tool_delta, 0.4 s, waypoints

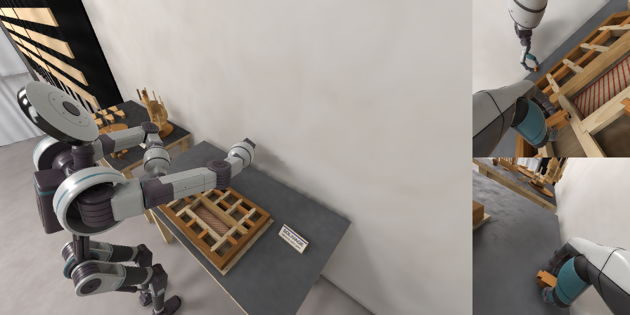R -53 1036 1215, -1 100 0, -50 0 87, 33, tips 21 32 153, 34 85 154, 9 85 155. L -372 988 858, -9 99 9, -71 -1 -70, 19, tips 21 -38 153, 33 -78 154, 9 -77 154. Base. Camera 1848, -4 63 78, 100 6 0

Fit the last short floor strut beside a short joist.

R500500505500500500501t500499500 L499500509500514500485t502486496i499507498m499508497 B500500500
